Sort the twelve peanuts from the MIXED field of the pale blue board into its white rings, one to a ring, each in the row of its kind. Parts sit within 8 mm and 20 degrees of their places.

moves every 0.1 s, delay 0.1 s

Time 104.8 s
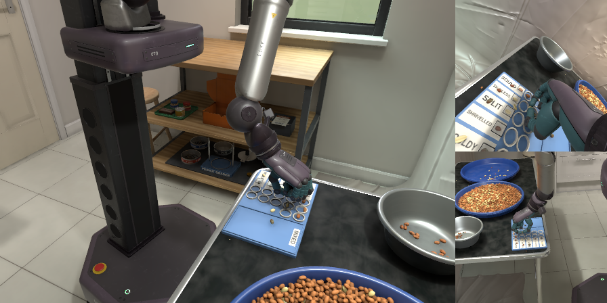C530 R540619395502600499592497461000t518536606i519554607m507544569r490541561l478540556e529491442

R501506503
hold
hold
hold
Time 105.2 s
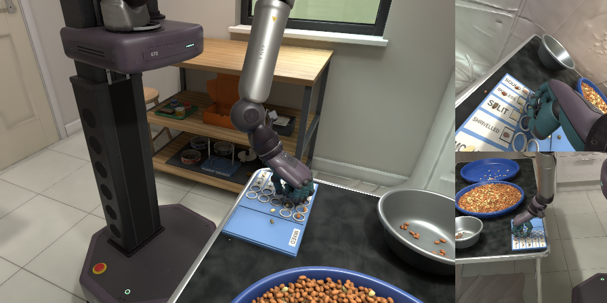C530 R541620396502600499591497460000t518536606i519554607m507544569r490541561l478540556e530493443

hold
Rt500501500i500499500
R499499500500499500500t499500500i500499500
Rt500498500i500502500
Rt500495501i499504499
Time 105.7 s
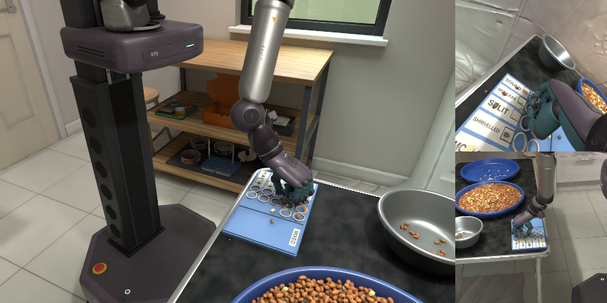C530 R541620396502600499592498460000t517536606i519554608m507544569r490541561l478540556e530493443

R500496499t500497500i499506500m500500501r500500501
R498492498500502500500t500499500m500500502r500500502l500500502
R491489493500509500500t500501500r500499503l501499502
R481488487500517500500i500502500m499500502r500499503l501499502
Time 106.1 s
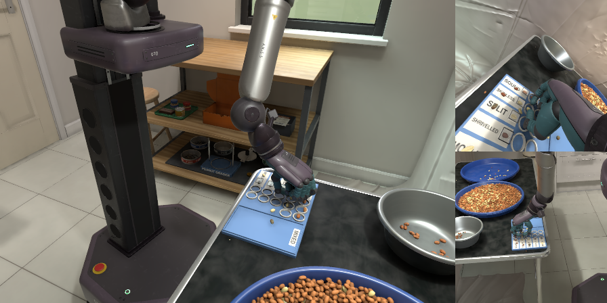C530 R540619396502600499591498459004t517533606i518559607m507544570r490541562l478539557e530492443

R471491478500526500500m499500502r500500502l500500502
R464496473500532500500m500500502r500500502e499500496
R465502474500531500500m500500502l500500501
R471505479500525500500m500500502
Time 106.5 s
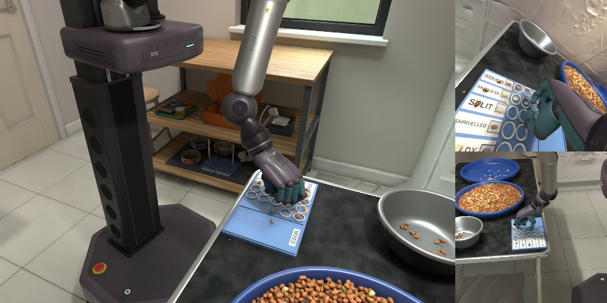C530 R530617388502600499573498432004t517533607i518561607m506544573r490540565l478539559e529489441

R482504487499516500500
hold
hold
hold
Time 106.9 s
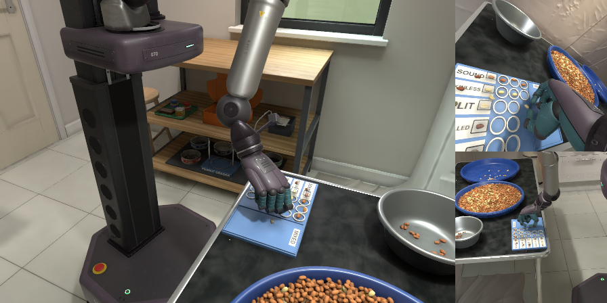C530 R526618385502600498563497422004t517533607i518561607m506544574r490540566l478539559e529491441

R499500500
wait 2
R501502500
R503504500
R503507500
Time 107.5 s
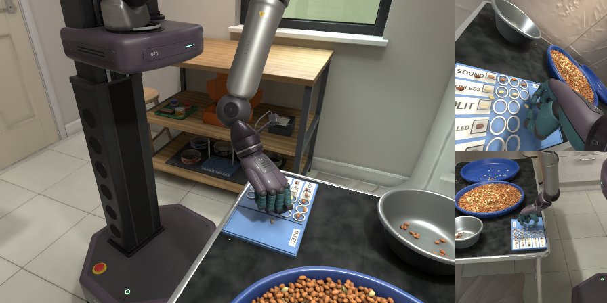C530 R526618385501600497563497422004t517533607i518561607m506544574r490540566l478539559e529492441

R501508500
R499507500
R499505500
hold
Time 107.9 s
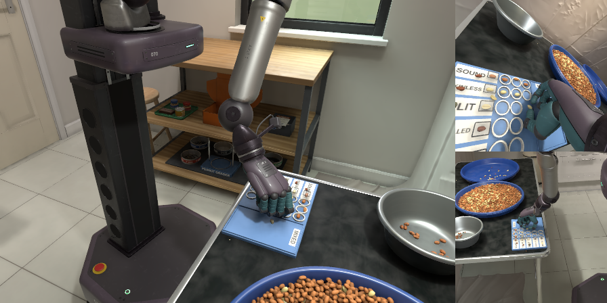C530 R527621385501600497563497422004t517533607i518561607m506544574r490540566l478539559e530494441

hold
hold
Ri499500501
hold
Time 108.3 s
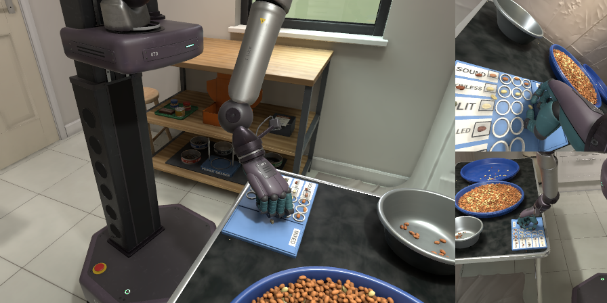C530 R527621385501600497563497422004t517533607i518561607m506544574r490540566l478539559e530494441

hold
Rt500505500i500496501
R499501500501501500500
Ri500495501
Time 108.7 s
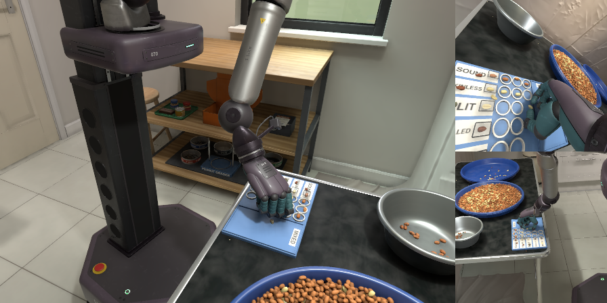C530 R527621385502600497563497422001t517535607i518559608m506544574r490540566l478539559e530494441

R499500499i501495500
Ri500497500
Rt500499499i500498499m500500499
Rm500500497r500501498l501501498
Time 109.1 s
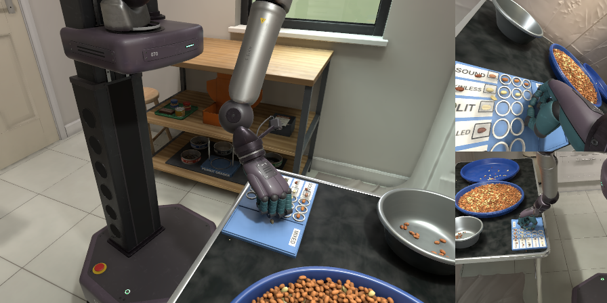C530 R527621385502600498562498422000t517537607i519555608m506544574r490540566l478539559e530494440

Rt501502499i501497499r500500497
Rm500500497r500500497l501500497
Rm500500497r500500497l500500498
R499498500t500502499i500498499r500501498
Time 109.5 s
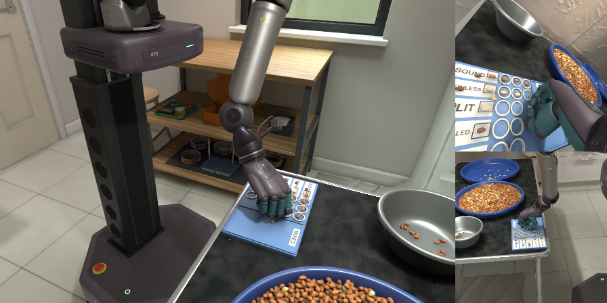C530 R527621384501600498562498421000t518537606i519554608m506544571r490540563l479540557e530494440

R499495500
R499490500
R499486500
R498488500
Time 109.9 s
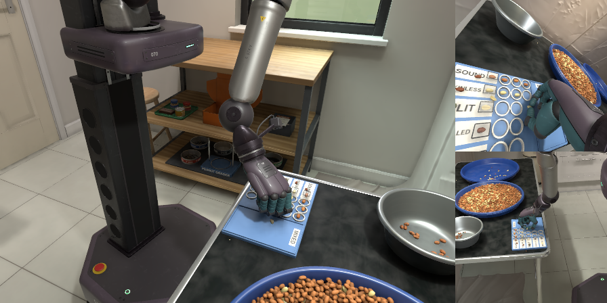C530 R527619385501600498562498422000t518537606i519554608m506544569r490541561l478540556e529491440

hold
R499497500
hold
hold
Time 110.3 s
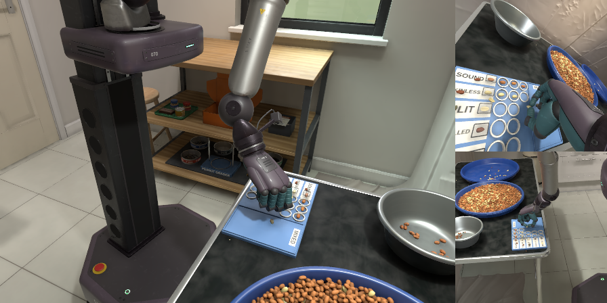C530 R527617385501600498562498422000t518537606i519554608m506544569r490541561l478540556e529489441

R504499499500492500500
R508498497500483500500e499502490
R514499495500473499500e498503481
R517500494500467499500
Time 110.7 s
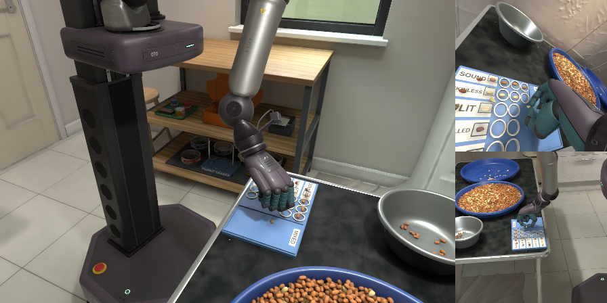C530 R529617384501600498570498429000t518537606i519554608m506544569r490541561l478540556e529490438

R516503494500469499500
R512506495500475500500
R507508497500484500500
R503508499
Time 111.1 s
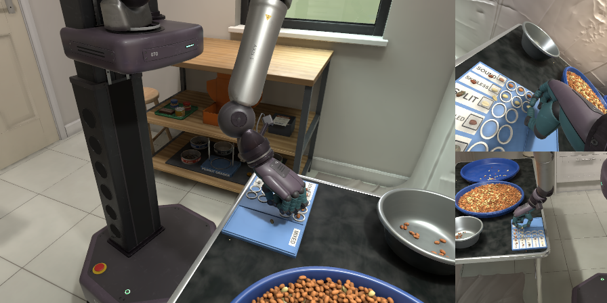C530 R534618382502600498588497453000t517537606i519554608m506544569r490541561l478540556e528492432

hold
hold
hold
R499500500
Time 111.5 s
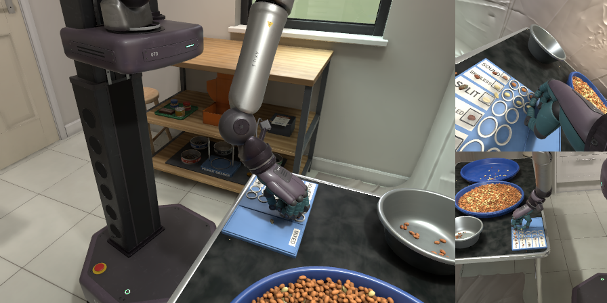C530 R535620382502600499591497460000t517537606i519554608m506544569r490541561l478540556e528494430

hold
hold
Rt500501499
R499499500500499500500t500501500i500499500
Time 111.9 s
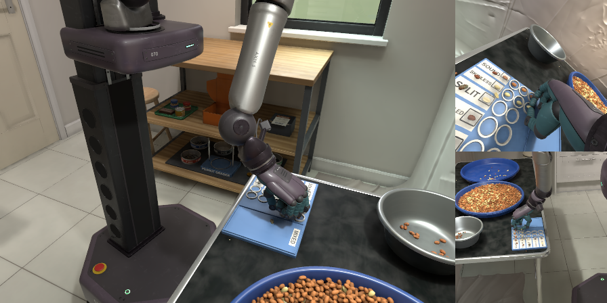C530 R535620382502600499591497460000t517537606i519554608m506544569r490541561l478540556e528494430

Rt500498500i500502500
Rt500496500i500504500
R499496500i499506500
R498492499t500498500i499505500m500500502r500500502l500500502
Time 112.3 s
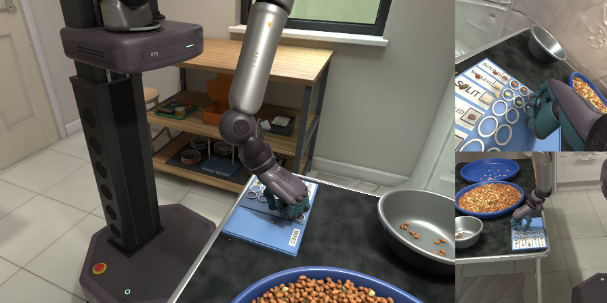C530 R535620382502600499592498460001t517534606i519557608m506544569r490541561l478540556e528494430

R495490497500495500500m500499503
R492491494500489500500m500499503r500500502
R487494490500481500500m500500502r500500502l500500502e496505483
R484496488500475499500m500500502r500500502e495511477
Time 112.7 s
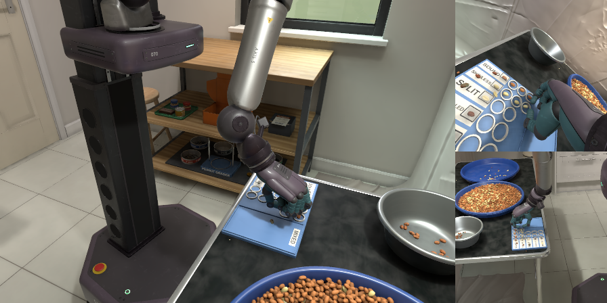C530 R533617381502600499594498467003t517533606i518561608m506543572r490541563l478540558e527492427

R482498486501471500500e494515475
R481500487501471500500m500501502r500499501l501500501
R483502489501475500500r500499501
R487503492500481500500
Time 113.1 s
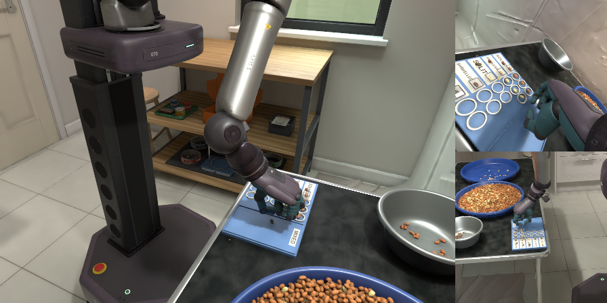C530 R529617377502600499600498494004t517533606i518561608m506543573r490541565l478539559e525496421

R492503494500488500500
hold
R498500499
hold
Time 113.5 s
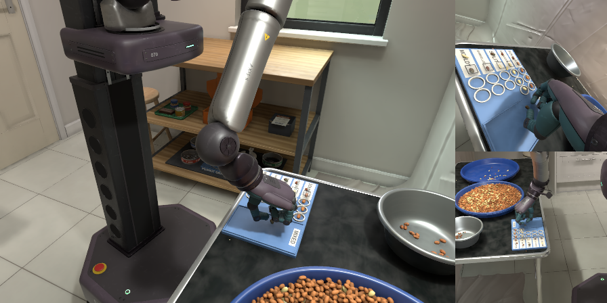C530 R525618375502600500599498512004t517533606i518561608m506544574r490540566l479539560e524500417

hold
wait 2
R500502502
R501505503
R501507503
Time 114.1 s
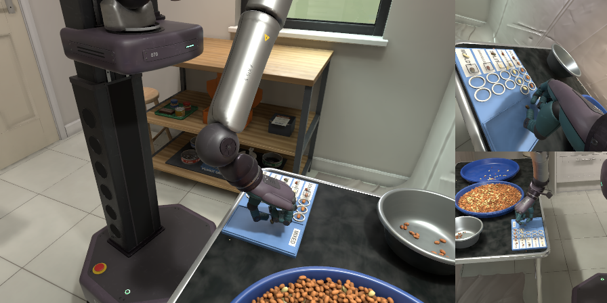C530 R525618375502600500599498512004t517533606i518561608m506544574r490540566l479539560e524500417

R500508502
R499507501
R499505501
hold
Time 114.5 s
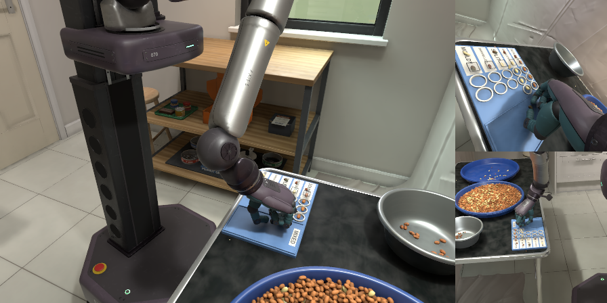C530 R526621376502600500599498512004t517533606i518561608m506544574r490540566l479539560e524502417

hold
R500500500
hold
hold
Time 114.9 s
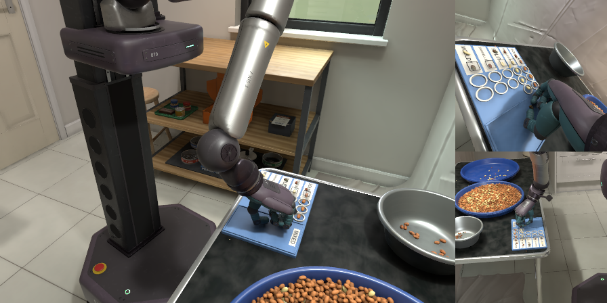C530 R526621376502600500599498512004t517533606i518561608m506544574r490540566l479539560e524502417

hold
Rt500504500i500495500
R499499500500501500500
Rt500504500i501495500
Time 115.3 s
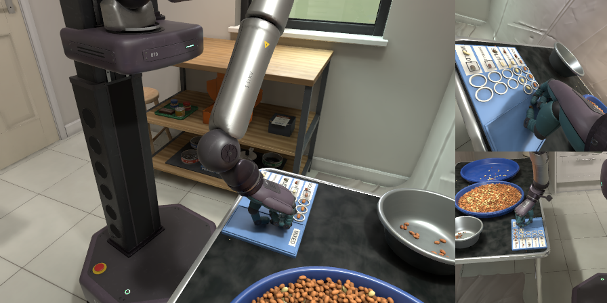C530 R526621376502600500599498512000t517536606i518557608m506544574r490540566l479539560e524502417

Ri501495500
Rt500497500i500499500
Rt500499499i500499499m500500499r500500499l500500499
Rm500500497r500500497l500500497
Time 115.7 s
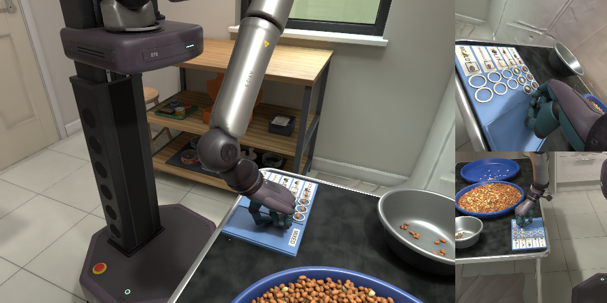C530 R526621376502600500599498511000t517535606i519555608m506544574r490540566l479539560e524502417

Rt500502499i500498499
Rm500500497r500500497
Rm500500497r500501498l500500498
R499497500
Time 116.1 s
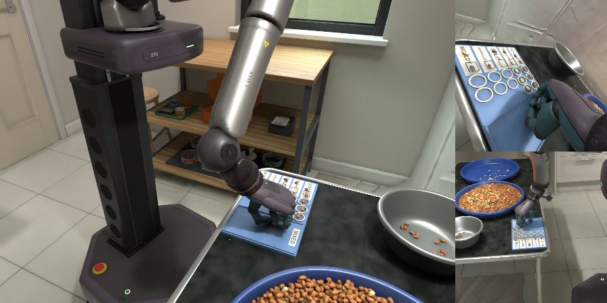C530 R526621376502600500599498511000t517536605i519554607m507544571r490540562l479539557e524502417

R499494500r500501499
R500490500
R499487500i500498500
R499489501
